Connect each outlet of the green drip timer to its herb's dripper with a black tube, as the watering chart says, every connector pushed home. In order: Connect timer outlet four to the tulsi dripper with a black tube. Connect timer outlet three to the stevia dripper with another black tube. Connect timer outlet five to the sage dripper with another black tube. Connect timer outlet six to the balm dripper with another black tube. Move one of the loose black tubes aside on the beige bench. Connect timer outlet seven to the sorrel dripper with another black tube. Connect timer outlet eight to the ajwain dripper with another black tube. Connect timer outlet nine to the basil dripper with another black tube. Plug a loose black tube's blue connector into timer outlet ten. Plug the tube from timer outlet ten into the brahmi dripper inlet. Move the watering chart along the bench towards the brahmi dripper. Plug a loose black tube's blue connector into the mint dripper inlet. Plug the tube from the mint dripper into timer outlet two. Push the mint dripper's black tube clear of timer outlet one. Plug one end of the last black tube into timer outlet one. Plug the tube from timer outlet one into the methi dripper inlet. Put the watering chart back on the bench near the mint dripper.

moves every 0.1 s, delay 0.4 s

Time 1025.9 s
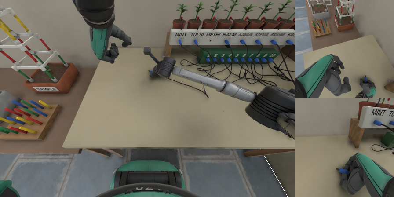C555 R507603367458587526552500585002t517534606i519557608m506543565r490541558l478540553e586558286 L477544332546573550586448496014t517474607i517432607m506457574r490460566l479461560e401513282 E500543

R500486499
R503480500500501500500
R508476501499503500500
R515473502499506500500
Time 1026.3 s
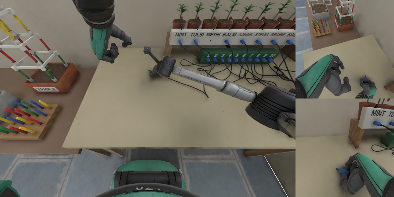C555 R507602367458587526552500585003t517534606i519557608m506545563r490542556l478541551e586557286 L477544332546573550586448496014t517474607i517432607m506457574r490460566l479461560e401513282 E500543

R522467502499509500500
R528464502498511500500
R534465503498512500500t501507497i502492496
R538468503498514500500t501509496i502491495
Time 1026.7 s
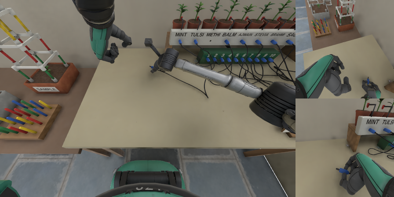C555 R510593368458587527555501584003t518534606i518557608m506545562r490543556l478542551e587555286 L478544332546573550586448496014t517474607i517432607m506457574r490460566l479461560e401513282 E500543

R541471504497515501500t501510495i502490494
R542474503497516501500t501511495i501489494
R544477504498517501500t501510495i501490494
R545480504498517500500t501511495i502489494
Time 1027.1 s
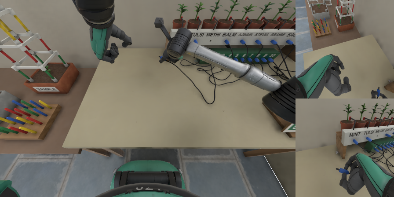C555 R522579369463587532568502573003t518534606i519557608m506545562r490543556l478542551e592549286 L478544332546573550586448496014t517474607i517432607m506457574r490460566l479461560e401513282 E500543

R546482504497518501500t502512494i503488493
R547485504497518501500t501511495i502489494
R548489506498518501500t501507497i501493497r500501500
R547494506498518501500t501506497i501494497
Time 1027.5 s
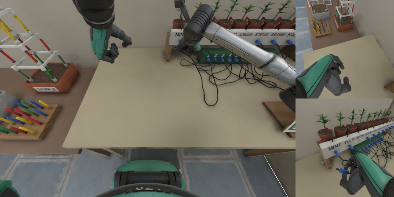C555 R541568371470588537583505555003t517534606i518557608m506545562r490543556l478542551e597544284 L477544332546573550586448496014t517474607i517432607m506457574r490460566l479461560e401513282 E500543

R547498507498518502500
R546504508499518502500
R543512509499517501500
R534516509499513501500i502493496
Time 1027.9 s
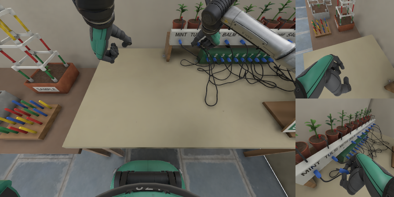C555 R561563373478589541595509531003t517534606i518557608m506545562r490543556l478542551e600540282 L477544332546573550586448496014t517474607i517432607m506457574r490460566l479461560e401513282 E500543

R522516508499509501500
R511511505t501508496i502491495
Rt501506497i501493496
Rt501506498
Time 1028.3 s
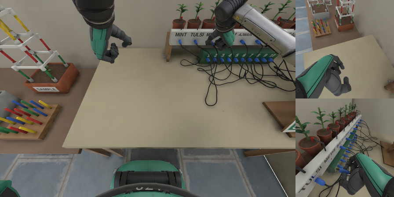C555 R580566377487589543599511507003t517534606i518557609m506545562r490543556l478542551e602539281 L477544332546573550586448496014t517474607i517432607m506457574r490460566l479461560e401513282 E500543

hold
R500500499500501500500
hold
hold
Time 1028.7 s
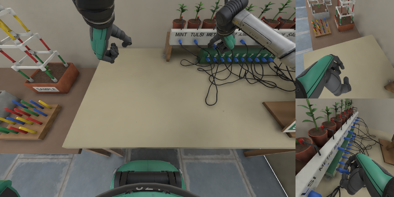C555 R584570379489589544599512501003t518534606i519557608m506545562r490543556l478542551e601540282 L477544332546573550586448496014t517474607i517432607m506457574r490460566l479461560e401513282 E500543

R500499500
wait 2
R501500505500501500500
R502500511499502501500
R502501515498503501500
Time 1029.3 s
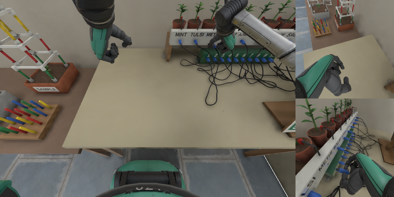C555 R584570378489589544599512500003t518534606i519557608m506545562r490543556l478542551e601540282 L477544332546573550586448496014t517474607i517432607m506457574r490460566l479461560e401513282 E500543

R503501516497503501500
R502500513498503500500
R501499508
R500499505
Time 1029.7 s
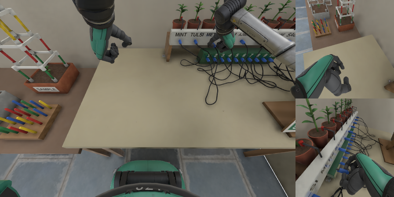C555 R585570381489590543599513498003t518534606i519557608m506545562r490543556l478542551e599540284 L477544332546573550586448496014t517474607i517432607m506457574r490460566l479461560e401513282 E500543

R501500505
R499499504
R498499503t502506497
R498499502
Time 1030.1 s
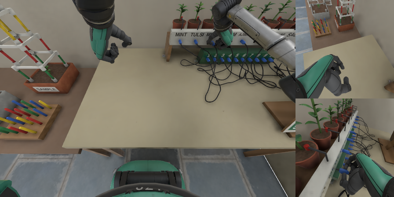C555 R586571386490591541599513495003t518534606i519557608m506545562r490543556l478542551e593538288 L477544332546573550586448496014t517474607i517432607m506457574r490460566l479461560e401513282 E500543

R498499503t502507497
Rt502509496i501491495
Rt502510496i501490495
Rt502511495i501489494
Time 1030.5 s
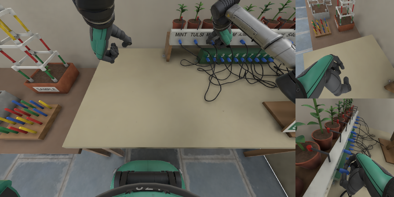C555 R585571388490591541599513495003t518534606i519557608m506545562r490543556l478542551e591537289 L478544332546573550586448496014t517474607i517432607m506457574r490460566l479461560e401513282 E500543

Rt502512494i502488493
Rt502513494
Rt502514493i503487492
R499500503t503520488i504481487m500500501
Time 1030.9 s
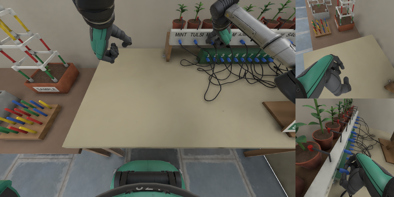C555 R585570388490591541599513495003t518534606i519557608m506545562r490543556l478542551e590537290 L477544332546573550586448496014t517474607i517432607m506457574r490460566l479461560e401513282 E500543

R498500505t503522486i504479485
R498499507t504522486i505479485
R498500507
R498499508
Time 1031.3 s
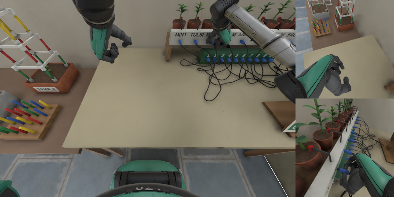C555 R585570388490591541599513495002t518535606i518557608m506545562r490543556l478542551e590537290 L477544332546573550586448496014t517474607i517432607m506457574r490460566l479461560e401513282 E500543

R498500509
R497500510
R497500511
R497499509
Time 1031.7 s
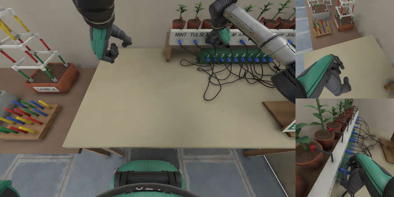C555 R585571390491591541599513494001t517535606i518557608m506545563r490543556l478542551e588537291 L477544332546573550586448496014t517474607i517432607m506457574r490460566l479461560e401513282 E500543

hold
hold
hold
hold
